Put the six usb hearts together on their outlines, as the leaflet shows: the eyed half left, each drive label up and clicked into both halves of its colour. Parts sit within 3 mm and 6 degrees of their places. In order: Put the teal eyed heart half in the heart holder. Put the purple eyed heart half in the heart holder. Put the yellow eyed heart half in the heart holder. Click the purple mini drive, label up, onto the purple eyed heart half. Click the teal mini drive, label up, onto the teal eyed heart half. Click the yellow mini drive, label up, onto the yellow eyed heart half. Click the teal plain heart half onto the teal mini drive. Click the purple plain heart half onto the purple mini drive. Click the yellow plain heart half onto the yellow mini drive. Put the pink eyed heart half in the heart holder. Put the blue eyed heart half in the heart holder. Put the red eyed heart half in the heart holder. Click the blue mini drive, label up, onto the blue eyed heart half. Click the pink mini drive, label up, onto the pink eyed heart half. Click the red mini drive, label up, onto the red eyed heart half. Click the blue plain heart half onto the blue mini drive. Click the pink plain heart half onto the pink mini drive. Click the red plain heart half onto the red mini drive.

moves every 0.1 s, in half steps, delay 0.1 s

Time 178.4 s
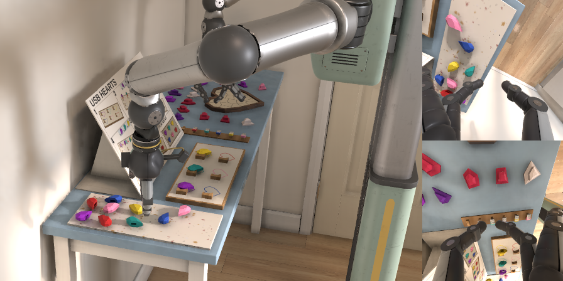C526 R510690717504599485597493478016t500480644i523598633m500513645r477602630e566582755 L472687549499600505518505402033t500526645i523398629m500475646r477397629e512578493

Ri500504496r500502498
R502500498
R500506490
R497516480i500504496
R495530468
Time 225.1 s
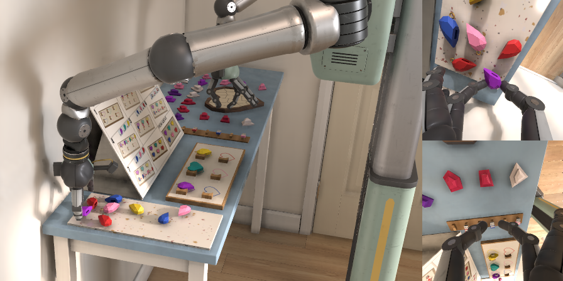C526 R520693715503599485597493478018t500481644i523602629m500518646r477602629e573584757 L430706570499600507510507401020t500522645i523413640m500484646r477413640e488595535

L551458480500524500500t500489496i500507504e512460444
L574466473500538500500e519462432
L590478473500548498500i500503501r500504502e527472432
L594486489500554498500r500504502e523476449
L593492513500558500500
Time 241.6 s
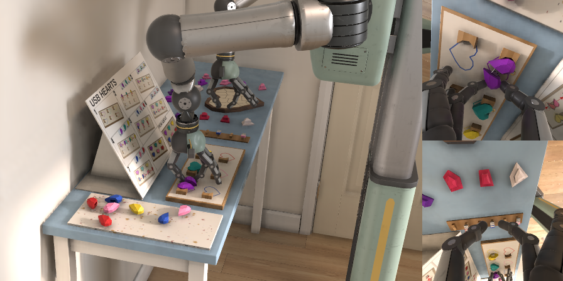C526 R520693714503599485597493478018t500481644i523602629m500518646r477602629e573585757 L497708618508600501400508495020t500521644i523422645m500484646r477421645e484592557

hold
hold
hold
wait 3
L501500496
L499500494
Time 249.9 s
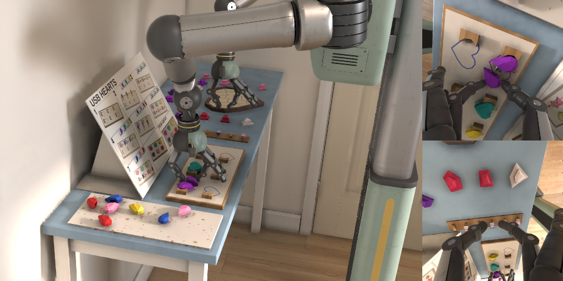C526 R520693715503599485597493478018t500481644i523602629m500518646r477602629e573585757 L497708618508600500400508496027t500525645i523408638m500481646r477407637e484592558

Lt500495500m500505500
Lt500499500m500501500
Lt500496499i500501501m500506498r500501500
Lt500493497i500505504m500512495r500504503
Lt500491497i500506505m500515494r500506505
Lt500491497i500506505r500506505
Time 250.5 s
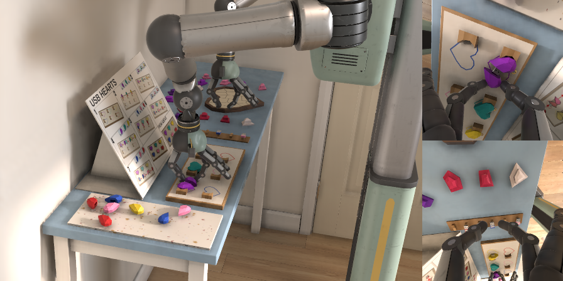C526 R520693715503599485597493478018t500481644i523602629m500518646r477602629e573585757 L497708618507600500400507497021t500522645i523399631m500484646r477400631e484592557

Lt500490497i500506505m500515495r500506505
Li500507505r500506505
Li500507505m500515494r500507505
Li500507504r500507504
Lt500489497i500507504r500505503
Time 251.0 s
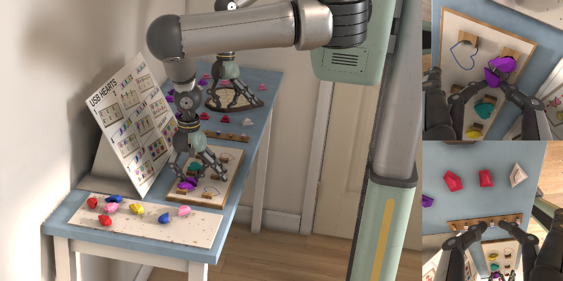C526 R520693715503599485597493478018t500481644i523602629m500518646r477602629e573585757 L497708618507600500400507497020t500522645i523409638m500484646r477408638e484592557

Li500507504r500505503
Li500507504r500506504
hold
Lr500503501
Li500502501r500500499
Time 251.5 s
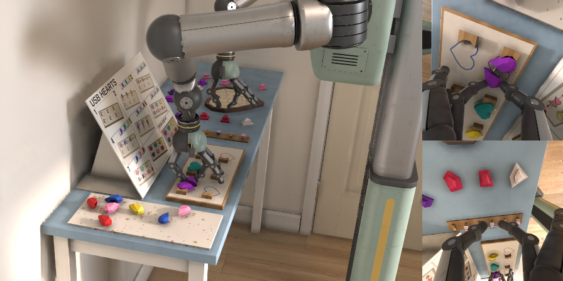C526 R520693715503599485597493478018t500481644i523602629m500518646r477602629e573585757 L497708618507600500400507497019t500522645i523419644m500485646r477417643e484592557

L502500498500502500500
L501500496500504500500r500503501
L501500494500504500500
L501500494500504500500
L499500494
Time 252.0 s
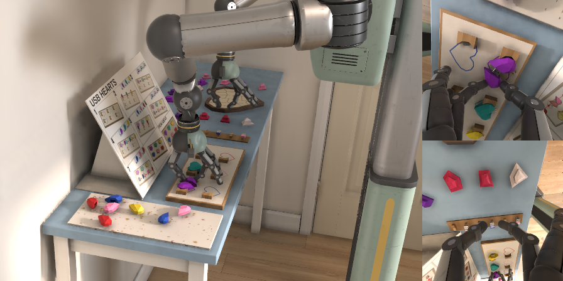C526 R520693715503599485597493478018t500481644i523602629m500518646r477602629e573585757 L497708618507600500400507499019t500521645i523420645m500484646r477420644e484592557

L499500494
L499500494
L499500494
hold
hold
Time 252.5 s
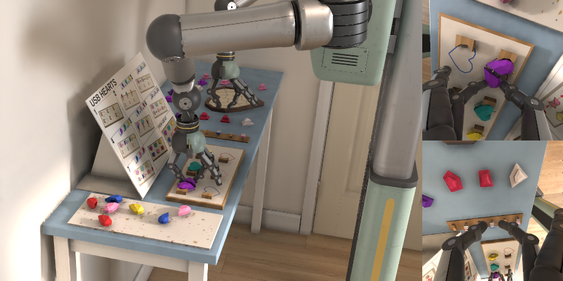C526 R520693715503599485597493478018t500481644i523602629m500518646r477602629e573585757 L496708617507600500400507500019t500521645i523420645m500484646r477421644e484592556

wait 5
Lt500488495m500518492r500501501
L499498496500496502500t500486495m500521491
L497498495500486502500t500486494i500501500
L495500495500478500500
L493500497500472500500i500501500r500501500
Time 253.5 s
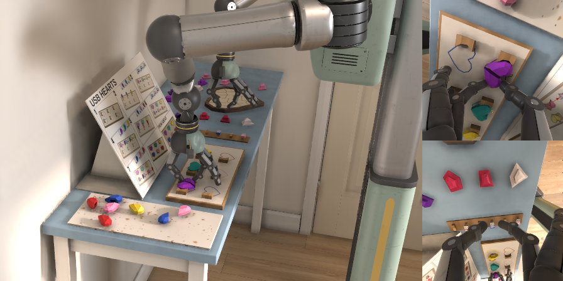C526 R520693715503599485597493478018t500481644i523602629m500518646r477602629e573585757 L496708616507600501400507493019t500521645i523421645m500484646r477420645e484592555

L494498499500468500500
L494498499500472500500
L496500499500480502500
L499500494
L500498490e499494496
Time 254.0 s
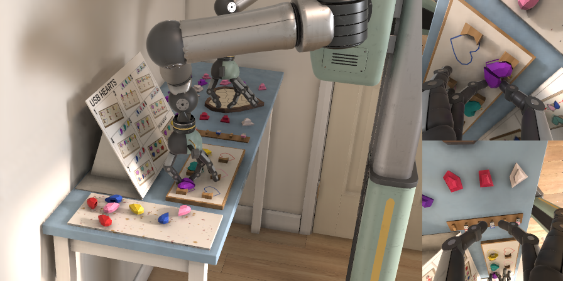C526 R520693715503599485597493478018t500481644i523602629m500518646r477602629e573585757 L494708616506600502405507471019t500521644i523422645m500484646r477421645e485594553

L499498486e499492496
L498500484
L497500480500500500500
L497500476
L498500474
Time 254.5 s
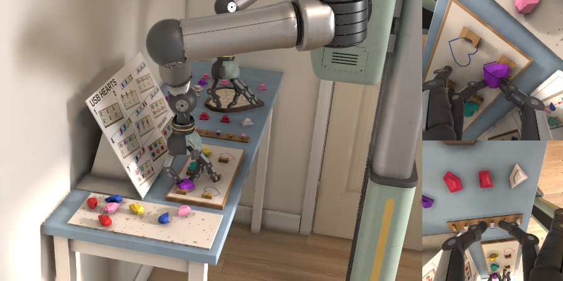C526 R520694715503599485597493478018t500481644i523602629m500518646r477602629e573584757 L493708615506600503405507471019t500520644i523422645m500483646r477421645e485593551

L498502474
hold
hold
L502502481
L503502487
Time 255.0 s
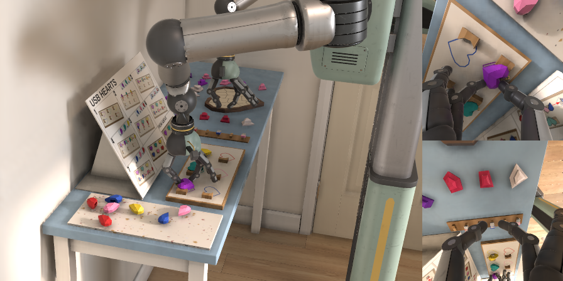C526 R520694715503599485597493478018t500481644i523602629m500518646r477602629e573584757 L493707615506600504405507470019t500519644i523422645m500482647r477421645e485593549

L504502491
L505502495
L503500495
L503500495
hold
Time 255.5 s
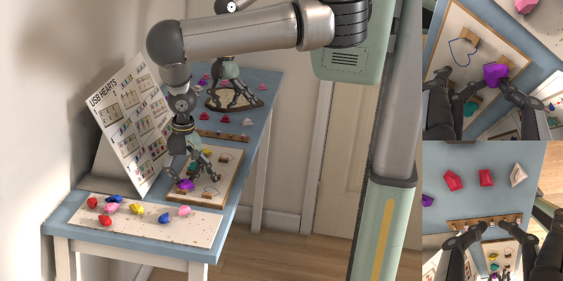C526 R520693714503599485597493478018t500481644i523602629m500518646r477602629e573584757 L493708615506600503405507470019t500519644i523422645m500483647r477421645e485593551

hold
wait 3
L503500495t500493498m500512496
L502500498t500499500m500501500
Lt500501500m500499500
L502498498
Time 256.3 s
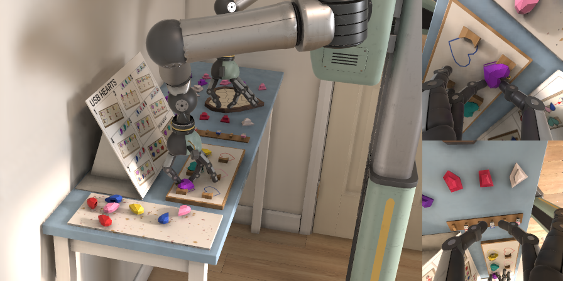C526 R520693715503599485597493478018t500481644i523602629m500518646r477602629e573584757 L493708615506600502405507471020t500520644i523422645m500483647r477421645e485593552

Lt500501500m500499500
hold
L502498498t500501500m500499500
Lt500501499
hold
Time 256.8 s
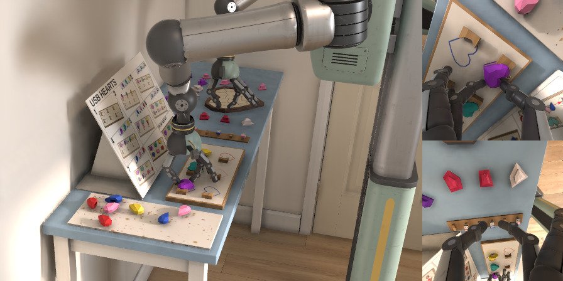C526 R520693715503599485597493478018t500481644i523602629m500518646r477602629e573584757 L493708615506600502405507471024t500522644i523422645m500480647r477421645e485593552

hold
Lt500500501i500494497m500499499r500494497
Lt500500501i500486493m500498500r500487493
Li500486492m500498500r500486492
Lt500500501i500487491r500487491
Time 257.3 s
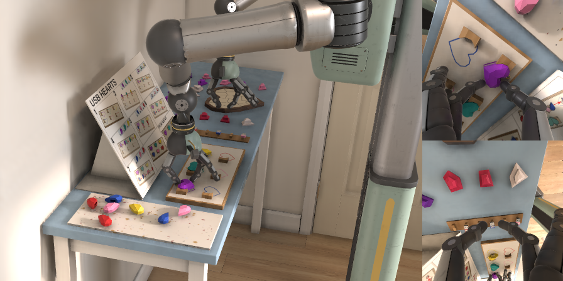C526 R520693715503599485597493478018t500481644i523602629m500518646r477602629e573584757 L493708615506600502405507471026t500523644i523412641m500479647r477413641e485593552

L502492498i500490492r500488491
L502482498t500502501i500489491m500499500r500490493
L496472491t500504500m500497500
L487468478i500493494r500497497
L472468459500498500500r500499499
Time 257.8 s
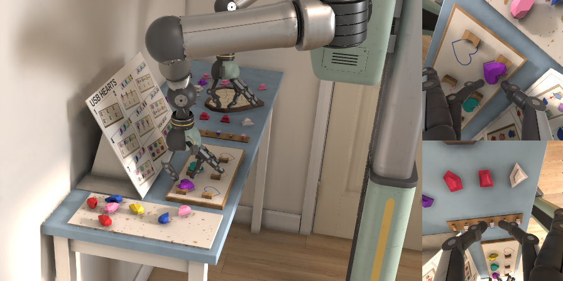C526 R520693715503599485597493478018t500481644i523602629m500518646r477602629e573584757 L492703614506600502405506471030t500525645i523401632m500477647r477398630e484591550

L457470440500496500500i500497497
L443480421500496500500e508474439
L434492409500496500500e513478433
L431500405500496500500i500497497e516484437
L434504410500496502500e514490452
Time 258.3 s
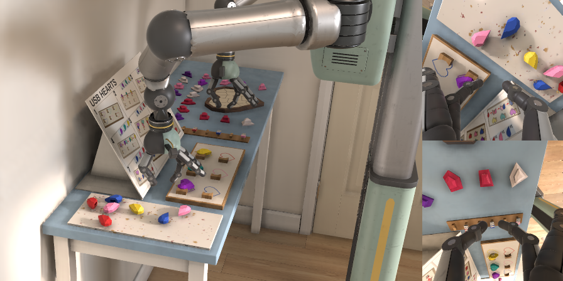C526 R520693714503599485597493478018t500481644i523602629m500518646r477602629e573584757 L478698594506600502406506467034t500527645i523400632m500475647r477398629e486584535

L446510424498496502500
L460514443
L475514465
L488510482
L496504493
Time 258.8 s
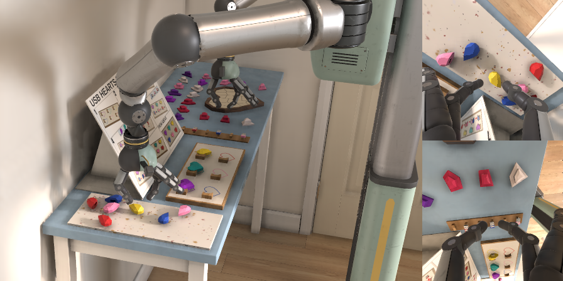C526 R520693714503599485597493478018t500481644i523602629m500518646r477602629e573584757 L465702579505600502406505465034t500527645i523399631m500475647r477398629e490583525

hold
hold
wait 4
L502508500
L502518502500502500500
L502526502
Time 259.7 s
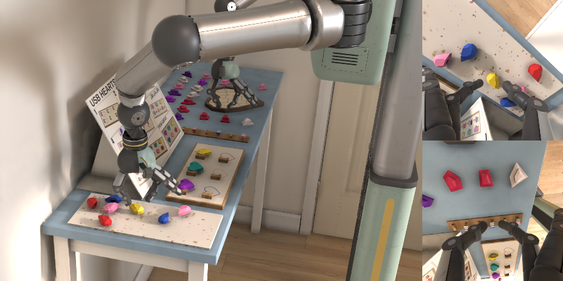C526 R520693714503599485597493478018t500481644i523602629m500518646r477602629e573584757 L465703578505600502406505465034t500527645i523399631m500475647r477398629e490584525

L500530500t500498500i500498498m500502500
L502524498t500495500m500506500
L502514498
L504506499t500495500m500506500
Lt500495500m500506500
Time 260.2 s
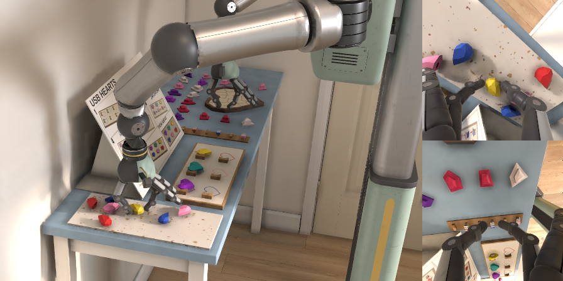C526 R520693715503599485597493478018t500481644i523602629m500518646r477602629e573584757 L465709579505600502406505466027t500524645i523400632m500479647r477398629e489588527

Lt500499500m500503500
Lt500497499i500498498m500506498r500501501
Lt500494497i500501500m500511495r500505504
Lt500490496i500504503m500515493r500506505
Li500506505m500514494r500506505
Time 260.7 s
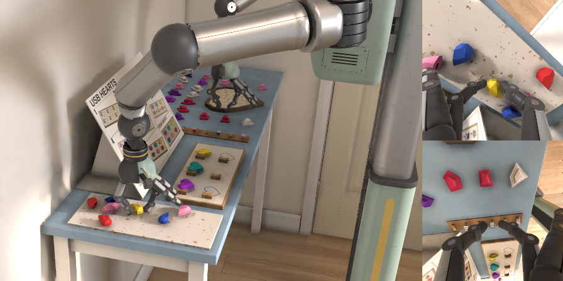C526 R520693715503599485597493478018t500481644i523602629m500518646r477602629e573584757 L465710579505600502406505466021t500522645i523402634m500483646r477400631e489588527

Lt500489497i500505504m500514495r500506505
Li500503502r500506505
Li500503502m500515495r500507505
Lm500516494r500507504
L502490498i500503502r500506504
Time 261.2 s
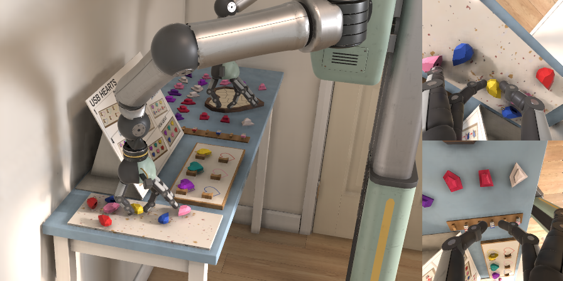C526 R520693714503599485597493478018t500481644i523602629m500518646r477602629e573584757 L465710579505600502406505466020t500521645i523410639m500483646r477409638e489588527

L502482500500502500500r500506504
L503470503500506500500r500507504
L507462511500510500500r500503502
L512460526500526500500
L521464546500544500500r500501500
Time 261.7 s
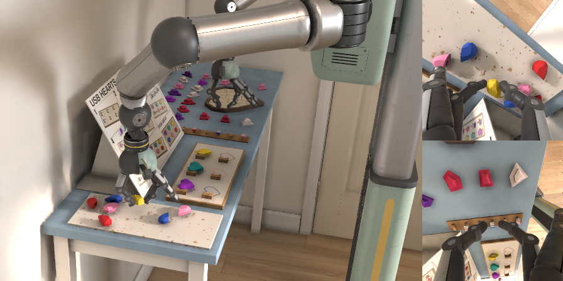C526 R520693714503599485597493478018t500481644i523602629m500518646r477602629e573584757 L466703580505600501404505473020t500521645i523413641m500483646r477417643e489585526

L530472567500564500500r500500499e479474560
L537482582500580500500e476476582
L541488591500590500500r500502501
L544490594500592500500r500505502
L544490594500594500500
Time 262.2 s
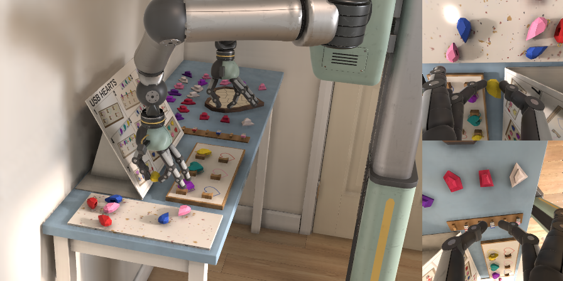C526 R520693715503599485597493478018t500481644i523602629m500518646r477602629e573584757 L475697602504600498409505542020t500521645i523413641m500483646r477418643e484578543

L544490593500592500500
L544492594500592500500e506482616
L544496594500592500500
L544498594500594500500
L544502593500594500500
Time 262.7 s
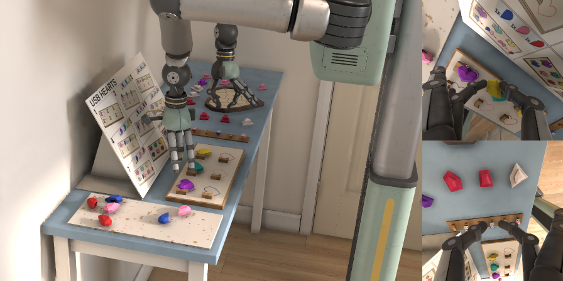C526 R520694715503599485597493478018t500481644i523602629m500518646r477602629e573585757 L487696628501600495476505597020t500521645i523413641m500483646r477422645e484574572

L544504593500592500500e530506596
L542506593500594500500e529528582
Re496500499 L543508591500594500500e529550565
L543508589500592500500e532554558
L540512583500586500500e535554555
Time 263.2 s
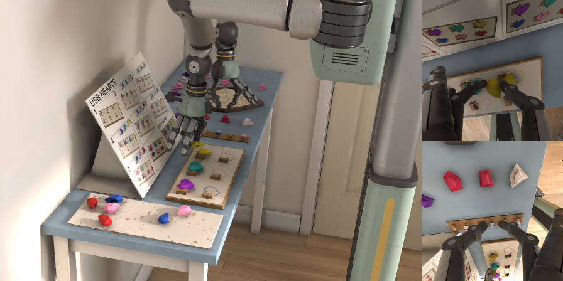C526 R520694715503599485597493478018t500481644i523602629m500518646r477602629e573584757 L499698654497600496561505579020t500521645i523413641m500483646r477422645e492579597

L536516576500576500500e538556549
L529524557500560500500e534554539
Re496498499 L519530537500542500500e529546528
L510530518502522500500e520542516
L505528505502508502500e514530507
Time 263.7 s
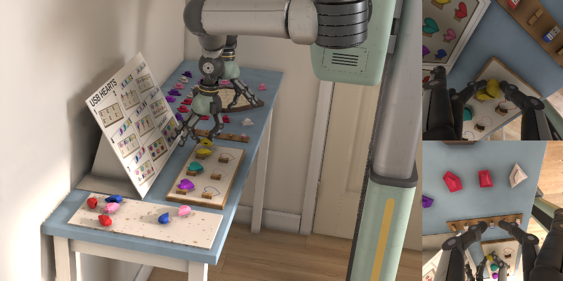C526 R520693715503599485597493478018t500481644i523602629m500518646r477602629e573584757 L506704671496600498594505534020t500521645i523413641m500483646r477422645e501593609

L502520498e507520505
L502508498
L502502498
hold
hold
hold
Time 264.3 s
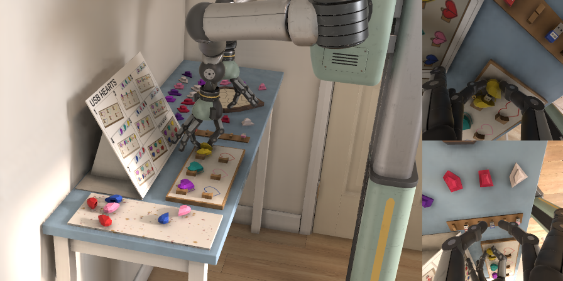C526 R520693715503599485597493478018t500481644i523602629m500518646r477602629e573584757 L506708672495600499595505532020t500520645i523413641m500483646r477422645e502597609

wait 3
L501500496500500500500
L503500493
L502500489500502500500
L501500485
L498500484
L499500486
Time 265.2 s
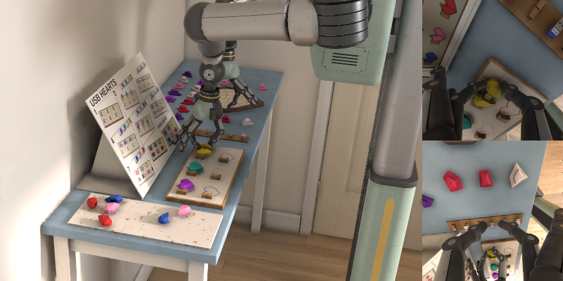C526 R520693715503599485597493478018t500481644i523602629m500518646r477602629e573584757 L506708670495600499595505531020t500521645i523413641m500483646r477422645e501597608

L499500488
L499500488
L500500490
L500500492
L498500492
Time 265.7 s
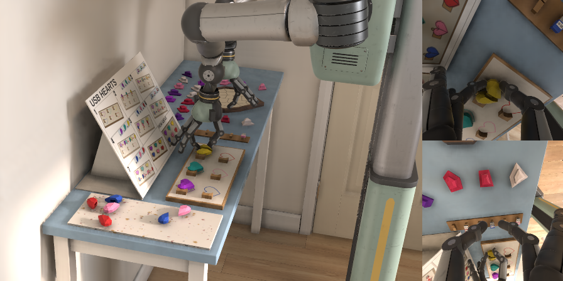C526 R520693715503599485597493478018t500481644i523602629m500518646r477602629e573584757 L506708668495600499595505531020t500521645i523413641m500483646r477422645e500597606

hold
hold
L501500496
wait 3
L501500494t500486495m500520492
L500500490m500522491
L499500486
L498498482t500485495
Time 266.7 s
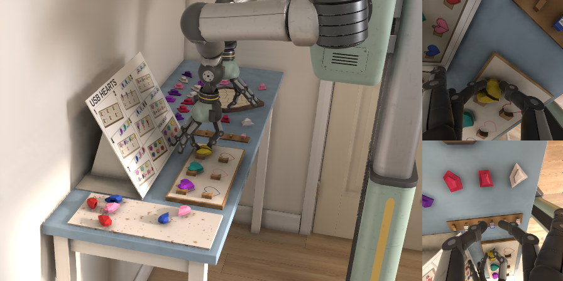C526 R520693715503599485597493478018t500481644i523602629m500518646r477602629e573584757 L506708667495600499595505531020t500520645i523413641m500483646r477422645e499597605

L498498482
L498500482
L497500478
L496500474
L496500472
